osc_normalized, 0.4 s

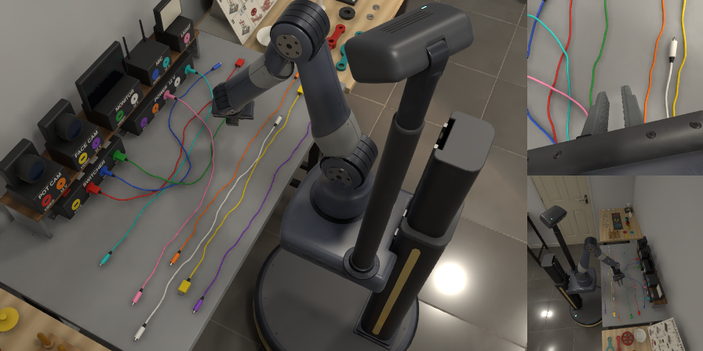R 431 -100 95, 20 -45 -87, -92 -39 0, 20. Base. Camera -123 783 1320, 26 -50 -83, -88 -47 0

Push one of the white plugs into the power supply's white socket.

[-0.302, -0.358, -0.081, 0.005, -0.001, -0.430, 0.64, 0.000, 0.000, 0.000]
